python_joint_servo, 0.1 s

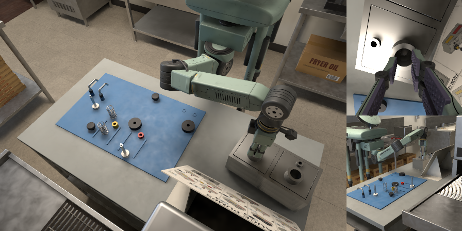R joints 14 117 -73 94 -61 104 -14, 589 299 1062, 0 0 -100, 98 18 0, 24. Torso joints 616. Base. Camera 1031 275 1774, -49 -33 -81, -50 86 -5
arm.servo_j([0.248, 2.043, -1.271, 1.634, -1.066, 1.808, -0.236])
arm.gripper.move(0.024)
torso.move(0.616)
base.move(0.000, 0.000, 0.000)

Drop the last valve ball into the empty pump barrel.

arm.gripper.move(0.025)
